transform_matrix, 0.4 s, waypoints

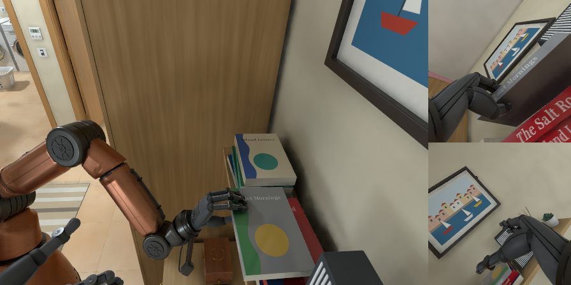R 437 -195 295, 75 63 17, 62 -77 12, 81, tips 13 -10 103, 18 89 104, 3 90 105, -11 90 102. L 654 -1 118, 100 -2 6, 6 -1 -100, 16, tips 13 -20 104, 19 -48 105, 4 -50 105, -10 -50 103. Camera 551 -362 558, 8 81 -59, 100 -8 4
right matrix: -0.211 0.622 0.754 0.437 -0.016 -0.773 0.634 -0.195 0.977 0.122 0.173 0.295; gripper: 0.081; thumb: 0.013 -0.010 0.103; index: 0.018 0.089 0.104; middle: 0.003 0.090 0.105; ring: -0.011 0.090 0.102
left matrix: -0.023 0.061 0.998 0.654 -1.000 -0.013 -0.022 -0.001 0.012 -0.998 0.061 0.118; gripper: 0.016; thumb: 0.013 -0.020 0.104; index: 0.019 -0.048 0.105; middle: 0.004 -0.050 0.105; ring: -0.010 -0.050 0.103

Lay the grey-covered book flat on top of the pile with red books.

right matrix: -0.212 0.622 0.754 0.436 -0.016 -0.773 0.634 -0.195 0.977 0.122 0.174 0.295
left matrix: -0.023 0.066 0.998 0.656 -1.000 -0.017 -0.022 0.001 0.016 -0.998 0.066 0.103; gripper: 0.001; thumb: 0.019 -0.049 0.093; index: 0.017 -0.035 0.099; middle: 0.004 -0.042 0.101; ring: -0.010 -0.044 0.100
